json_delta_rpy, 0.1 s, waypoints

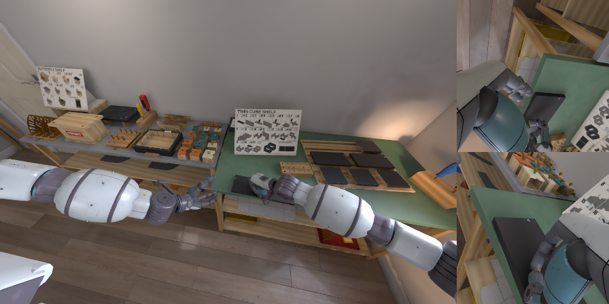R 586 -56 17, 8 6 -100, 76 64 10, 0, tips 24 46 132, 27 69 135, 9 56 79. L 496 145 144, 74 -67 0, 0 0 100, 119, tips 22 13 152, 30 -129 154, 5 -130 154. Base. Camera 128 13 755, 70 12 -71, 17 -99 0

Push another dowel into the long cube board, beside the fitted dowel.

{"right": {"position": {"x": -0.1, "y": -0.1, "z": -4.4}, "rotation": {"roll": -0.5, "pitch": 0.6, "yaw": 0.1}, "thumb": {"thumb_x": 3.4, "thumb_y": 19.6, "thumb_z": -10.2}, "index": {"index_x": 4.0, "index_y": -18.3, "index_z": -11.0}, "middle": {"middle_x": -0.1, "middle_y": 0.3, "middle_z": 0.0}}, "left": {"position": {"x": 2.2, "y": -0.6, "z": 0.3}, "thumb": {"thumb_x": -0.7, "thumb_y": -0.8, "thumb_z": 0.9}, "index": {"index_x": 0.0, "index_y": -1.0, "index_z": -0.1}, "middle": {"middle_x": 0.1, "middle_y": 0.2, "middle_z": 0.4}}, "base": {"forward": 0.4, "left": -0.3, "turn_left": 0.0}}
